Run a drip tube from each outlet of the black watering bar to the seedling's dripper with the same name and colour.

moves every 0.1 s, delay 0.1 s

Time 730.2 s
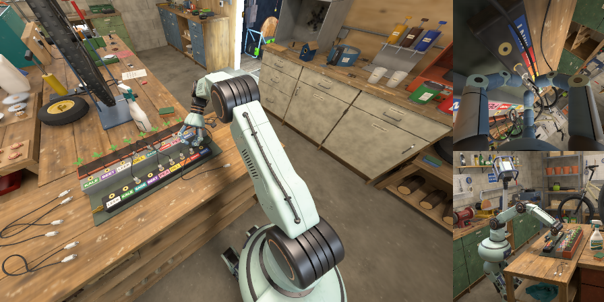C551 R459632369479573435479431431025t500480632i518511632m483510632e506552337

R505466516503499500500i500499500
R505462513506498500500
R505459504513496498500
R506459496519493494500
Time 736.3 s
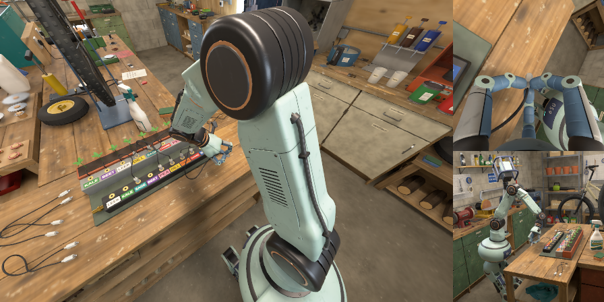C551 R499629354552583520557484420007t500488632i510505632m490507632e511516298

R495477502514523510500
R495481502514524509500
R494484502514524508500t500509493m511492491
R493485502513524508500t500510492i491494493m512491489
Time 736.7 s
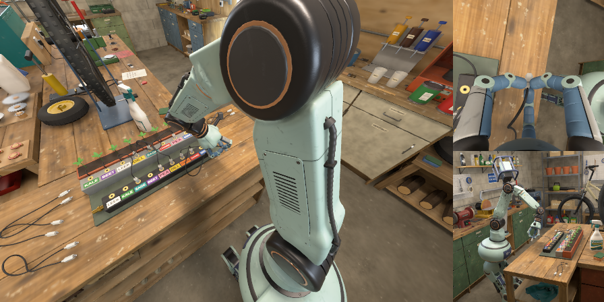C551 R497620354547586521530506405007t500488632i510505632m490507632e515513294

R492485502512525508500t500511491i490493492m513491488
R492486503512525508500t500512491i489493492m514490487
R491487503512525509500
R490487503511525509500t500511492i491493493m513491489
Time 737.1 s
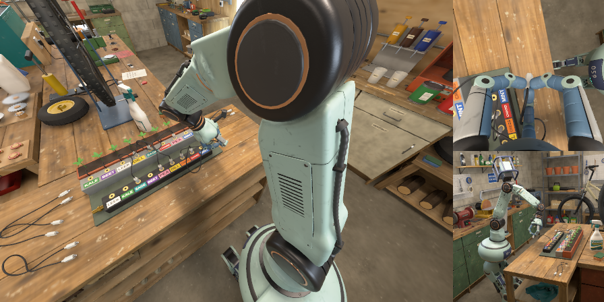C551 R494614355544588520491526404007t500488632i510505632m490507632e517511292

R490488503510524508500t500512492i486492488m515491488
R489489504510525508500t500511493i487493490m513491489
R487489504511526508500t500510494i488494491m512492490
R486490504510526508500t500509494i489494492m512492491
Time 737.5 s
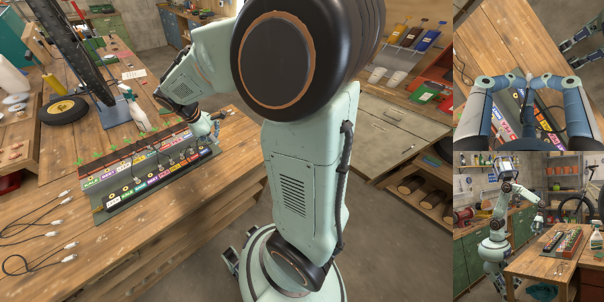C551 R488608357539590518449538423007t500488633i510506632m490507633e518511292

R486491504509526508500t500510493i488493490m513491489
R485492505509526508500t500509494i489493492m512492491
R484492505509526508500t500510493i487493490m513491489
R482492506509527508500t500509494i489494492m511492491
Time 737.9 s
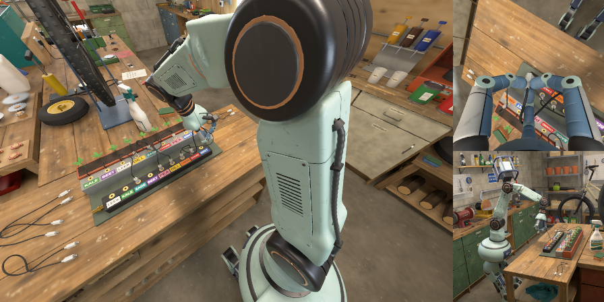C551 R482605359535592516422538450007t500488633i510506632m490507633e517512293

R481493506508527508500t500510493i488493491m513492490
R480495506508527508500t500511492i487492489m514491488
R479496506507527508500t500512492i485492488m515490487
R479497507507526507500
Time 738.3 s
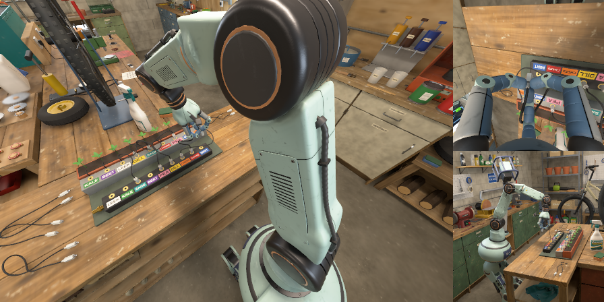C551 R474602361530594514406532490007t500488633i510506632m490507633e514514295

R478497507506527507500t500512491
R476498508506528507500i485491488m516490487
R476499508506527507500
R476500508505527507500
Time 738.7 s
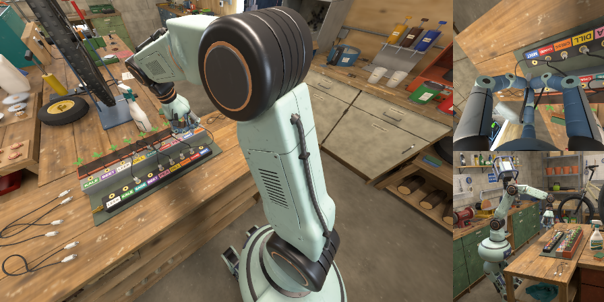C551 R463601364526596511408521532007t500488633i510506633m490507633e509517299

R476500507505528507500
R477500507504528506500
R477500507504528507500
R476500508504527507500
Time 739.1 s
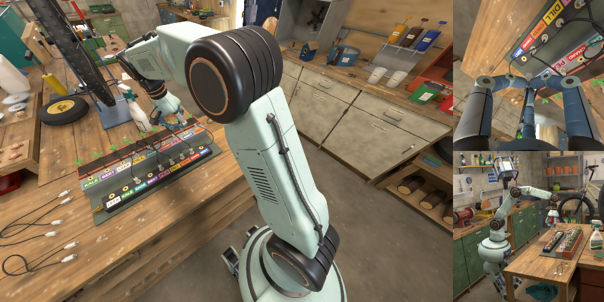C551 R453601368520598508428510568007t500488633i510505633m490507633e503522304

R476500507503528506500
R476500507503528506500
R476501508503528506500
R477502507502528506500
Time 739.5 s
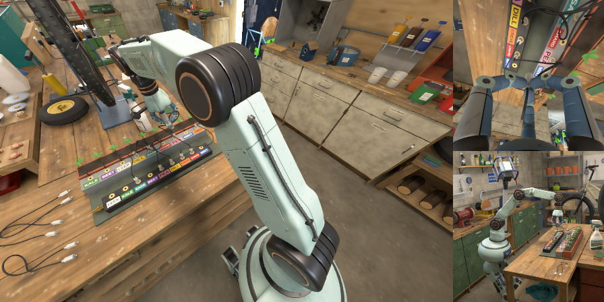C551 R441601371513599505467499594007t500488633i510505633m490507633e496530309

R478504507501528506500
R480506507500529505500
R482507506500529504500
R483509505499528503500
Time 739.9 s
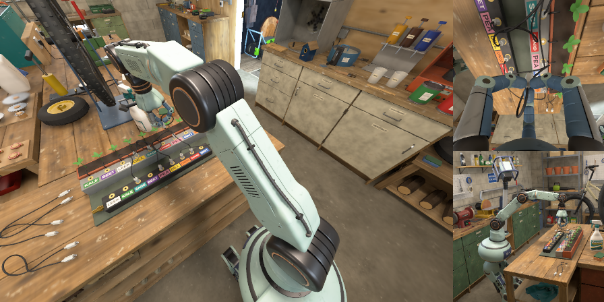C551 R432604374507600501510498599007t500488633i510505633m490507633e491537314

R485510505498529503500
R486512505498529503500
R488514505498529502500
R488519504497528500500
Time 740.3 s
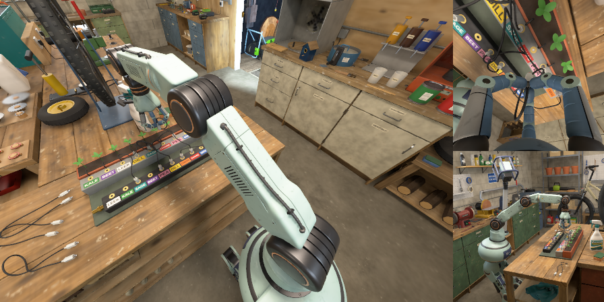C551 R426608376503600496547502588007t500488633i510505633m490507633e488544317

R489524504496527499500
R491528503496521499500
R494528503497514499500
R497522501499507499500t500511492i487492489m514491488
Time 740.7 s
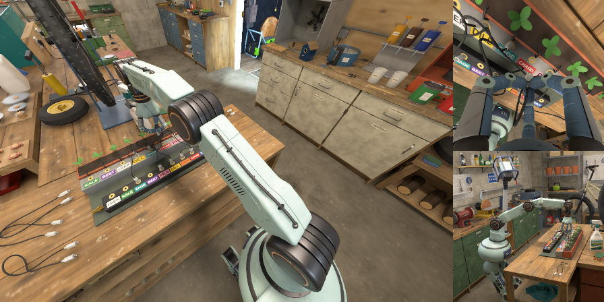C551 R422619377502599490574505567007t500488633i510505633m490507633e483554322

R499514500t500509494i489494492m512492491
R500506500
hold
Ri489494491
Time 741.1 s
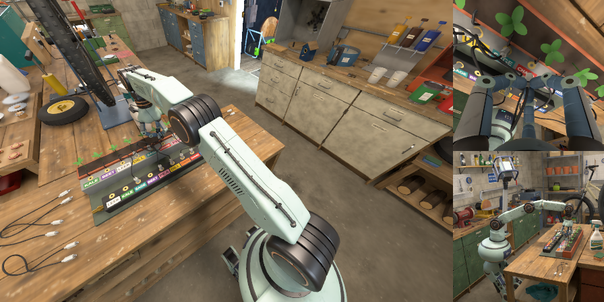C551 R421624377502599489577505564007t500488633i510505633m490507634e482558323

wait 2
R500502500
R500504501
R499507502
R499510502
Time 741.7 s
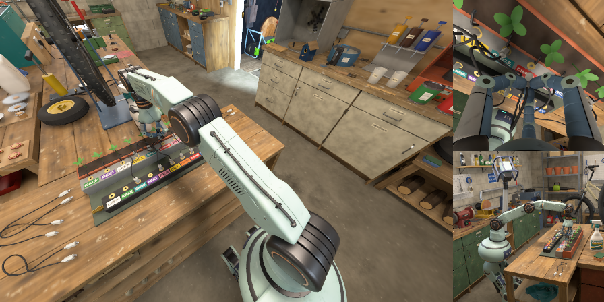C551 R421625377502599489577505564007t500488633i510505633m490507634e482559324

R499509502
R500505501
hold
hold
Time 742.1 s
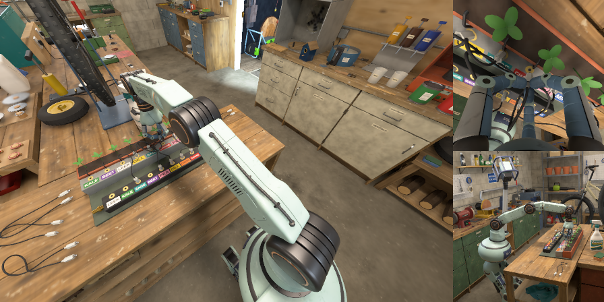C551 R421628378502599489577505564007t500488633i510505633m490507634e482560324

hold
R500504499
R501507499
R501509499
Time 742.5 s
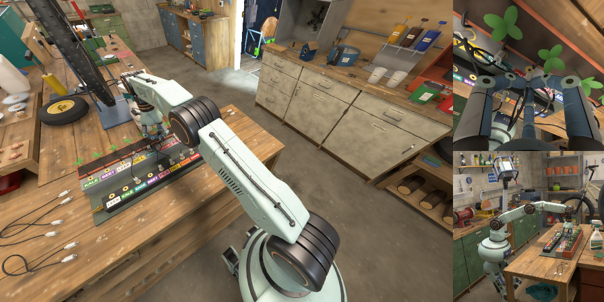C551 R421629378502599489577505564007t500488633i510505633m490507634e482559324

R501510499
R500511499
R500510500
R500513500t500511493i487493490m513491489
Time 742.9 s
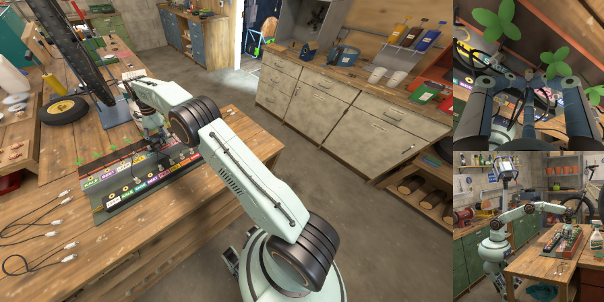C551 R421633378502599490577505564007t500488633i509505632m490507634e482559324

R500516501t500512492i486492490m515491488
R499519501t500513491i485491488m516490486
R499520500
hold
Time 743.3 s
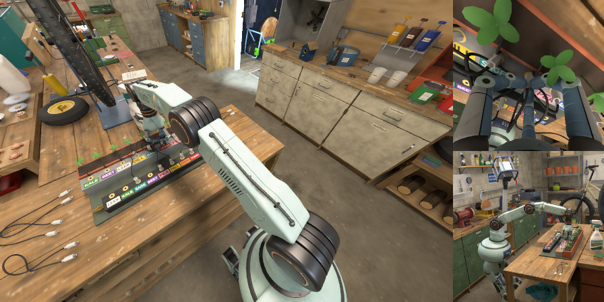C551 R421635378501600490577505564007t500488632i510506632m489507632e481560325

R501516500m517490488
R501510500
R501503501
R500500501
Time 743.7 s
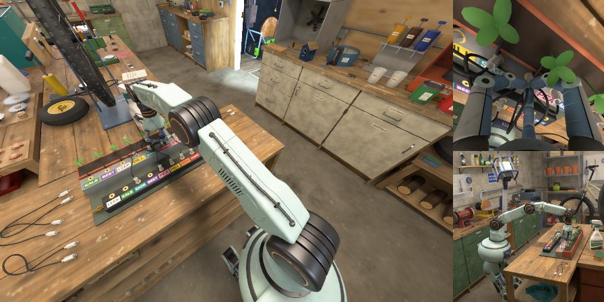C551 R421635378501599490577505564008t500488632i510506632m490507632e481560324

R500497500
hold
hold
hold
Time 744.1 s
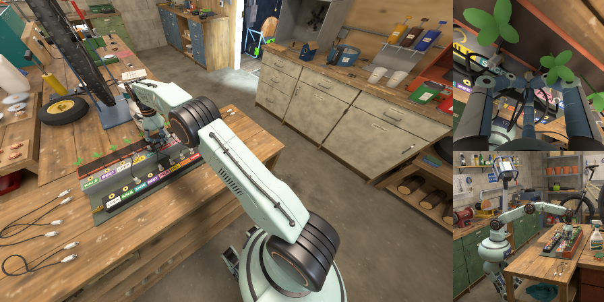C551 R421634377502599489577505564007t500489633i509506633m490507634e482560324

R500500500
R500502500
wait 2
R500501500t500511492i486492489m515491487
Rt500503495i495497494m506496493
R500500500t500494499i505503499m496501498
R500498500t500491499i508505500m492504499
R500494500t500490501i510506501m491505500
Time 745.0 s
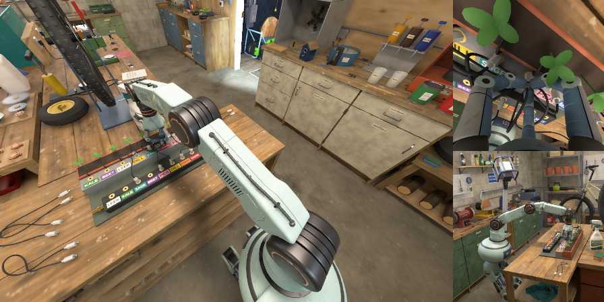C551 R421635377502599489577505564008t500488632i510506631m490506632e482560324

R500491500t500495501m494503501
R500484500i503501500
R500478500
R500475500i499499500
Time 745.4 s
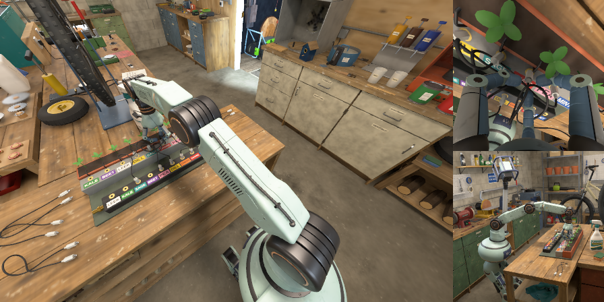C551 R421630377502599489577505564026t500479633i519511632m482510632e482559324

R501476500
R501482500
R500489500
R500495500
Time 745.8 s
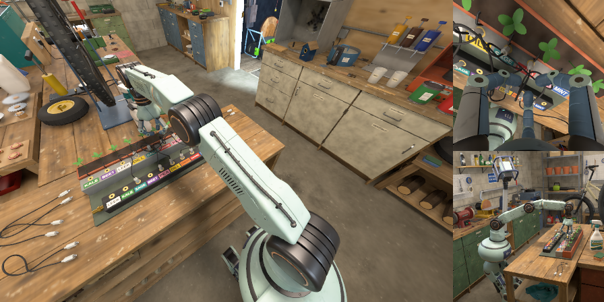C551 R421620378502599490577505564025t500479633i518510632m482510632e482558323

hold
R500500500
hold
R500499500
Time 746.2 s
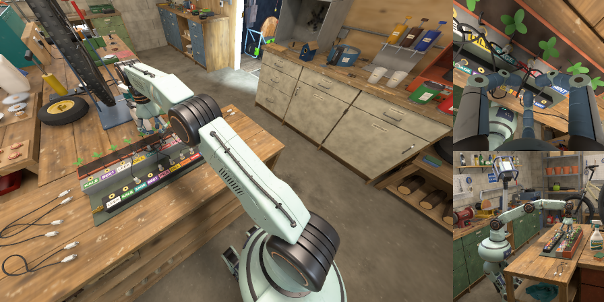C551 R421619377502599489577505564025t500479633i518510632m482510632e482558323

R502494498500499500500t500503498i496498498m504498498
R506486496500498500500t500503499i498499500m502499500
R515475495500495502500t500504497i495497497m505497497
R524466497501492503500t500499501i501501501m500501501
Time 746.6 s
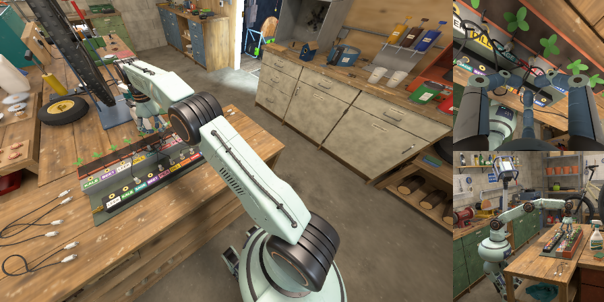C551 R423615376502599490575505566020t500482632i516509631m484509632e485551321

R533467505502488504500t500503499i495498498m505498498
R537474516503485505500t500498502i502501502m499501502
R539484527503486505500t500500501
R539493533503489504500
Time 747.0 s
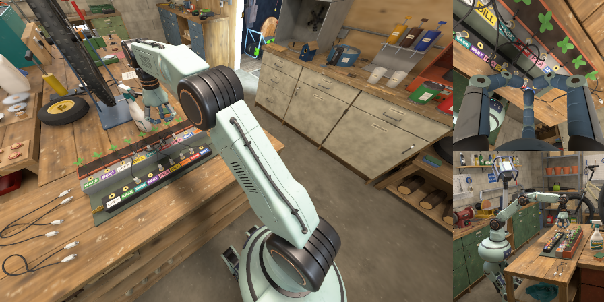C551 R435603379498600493563507577016t500483631i513508631m487508631e494539319

R539499536504490503500
R537500536505491502500
R538500536505491502500
R538500537506490502500
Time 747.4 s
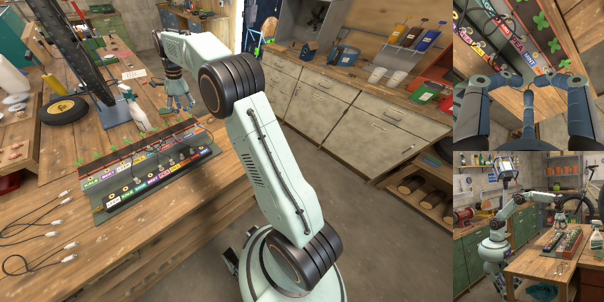C551 R452601394493600498550505586020t500482633i516509632m485509633e503536323

R538500537507490502500
R537501536507491502500
R538500536507490501500
R537500536508490501500
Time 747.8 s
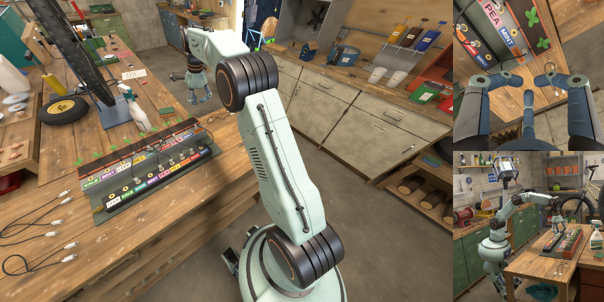C551 R471601413489599506535498594020t500482633i516509632m485509633e513537329

R537501536509490500500
R536503535509490499500
R536506535509488499500
R535510534508487498500
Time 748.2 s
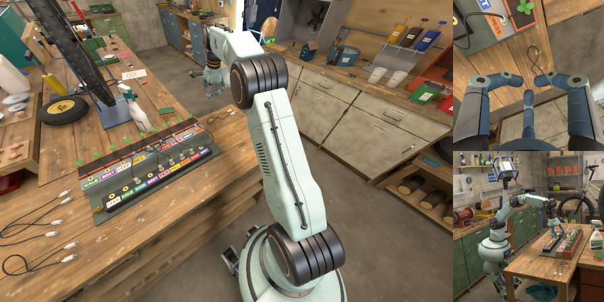C551 R487602428488598517520486597020t500482633i516509632m485509633e520541335

R533515533508486497500
R531520531508485496500
R527525527507484496500
R525530524506483495500
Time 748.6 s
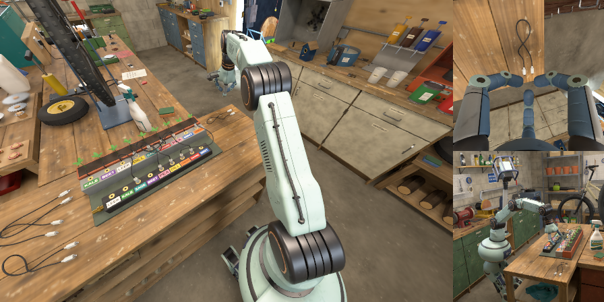C551 R500608441487596524500476597020t500482633i516509632m485509633e524546340

R521535521505482495500
R516538517504483495500
R512540513502485496500
R509540509501487496500
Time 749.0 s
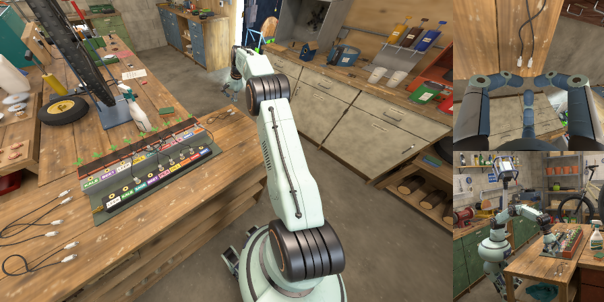C551 R510625451488595528470470591020t500482633i516509632m485509633e529559348

R506540506500491497500
R503537504499494498500
R501527502
R500517501
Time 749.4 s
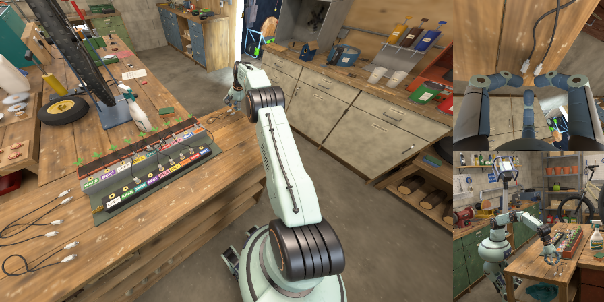C551 R512641453488596525458472586020t500482633i516509632m485509633e529569352

R500508499
hold
hold
R499505502
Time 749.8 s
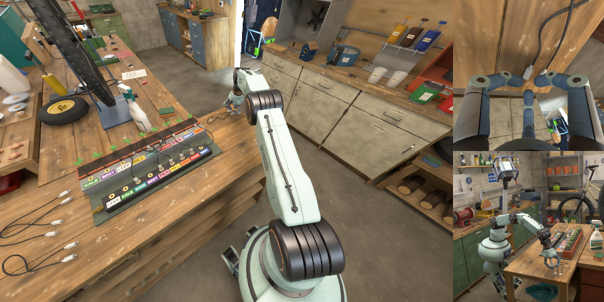C551 R512644453488596525458472586020t500482633i516509632m485509633e529569352

R498512504
R498520507
R498523508
R498520506
